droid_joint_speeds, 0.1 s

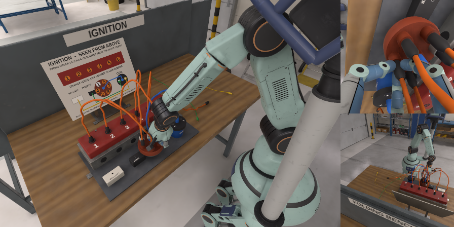R joints -35 15 122 -38 34 86, 380 188 958, 26 -16 -95, 90 -31 30, 11, tips 0 -11 145, 12 7 146, -13 7 147. Torso joints 275. Base. Camera 32 579 1621, 43 -58 -69, -80 -60 1

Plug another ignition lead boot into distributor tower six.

[0.00, 0.00, 0.00, 0.00, 0.00, 0.00, 1.00, 0.000, -0.080, 0.030, 0.090, 0.050, 0.060, -0.090, 0.050, 0.060, 0.000, 0.000, 0.000, 0.00]
